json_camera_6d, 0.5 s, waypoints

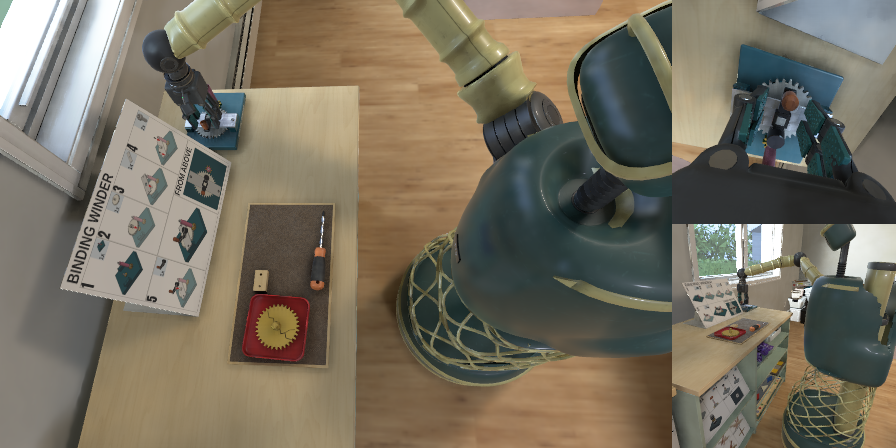R -353 -288 1058, 7 36 93, -100 -3 9, 50. Base. Camera 1668, -8 -37 -93
{"arm": {"position": [-0.353, -0.288, 1.058], "rotation": [-0.058, 0.931, -0.361, -0.996, -0.027, 0.091], "gripper": 0.050}, "base": [0.000, 0.000, 0.000]}

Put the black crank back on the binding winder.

{"arm": {"position": [-0.346, -0.323, 0.957], "rotation": [-0.058, 0.931, -0.361, -0.995, -0.025, 0.095], "gripper": 0.077}, "base": [0.000, 0.000, 0.000]}
